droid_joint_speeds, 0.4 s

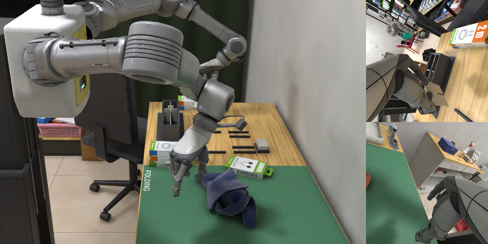R joints 96 69 -109 129 107 -92 -152, 445 -338 1014, -1 0 -100, -72 -70 1, 53, tips 11 4 134, 16 99 135, 7 47 80, -11 44 71. L joints 83 64 -111 67 -60 100 -28, 534 401 979, -19 -34 -92, 86 -51 1, 7, tips 17 -35 123, 18 -68 124, 7 -48 70, -11 -46 62. Torso joints 794. Base. Camera 387 -1277 1636, 4 90 -43, 100 -3 2

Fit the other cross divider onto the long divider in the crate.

[0.00, 0.00, 0.00, 0.00, 0.00, 0.00, 0.00, 0.49, 0.000, 0.000, 0.000, 0.000, 0.000, 0.000, 0.000, 0.000, 0.000, 0.000, 0.000, 0.000, -0.25, 0.57, 0.11, 0.82, 0.56, -0.44, 0.58, 1.00, 0.000, 0.000, 0.000, 0.000, 0.000, 0.000, 0.000, 0.000, 0.000, 0.000, 0.000, 0.000, -0.002, 0.000, 0.000, 0.000]
